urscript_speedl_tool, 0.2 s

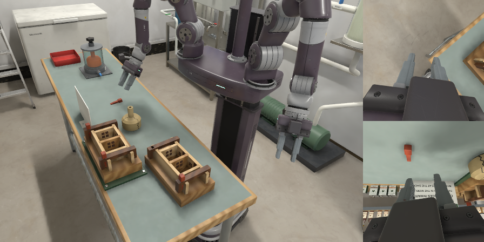R -273 672 1244, -43 82 -37, 73 8 -68, 40. L 344 564 621, -15 89 -44, -95 0 32, 34. Base. Camera 782, 2 58 81, 100 -3 0

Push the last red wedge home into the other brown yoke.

speedl(in_tool([0.142, -0.093, 0.087, 0.07, 0.00, 0.58]), a=5) # right
rq_move(146) # right
speedl(in_tool([-0.001, 0.001, -0.002, 0.00, 0.00, 0.00]), a=5) # left
rq_move(163) # left
set_base([0.000, 0.000, 0.00])
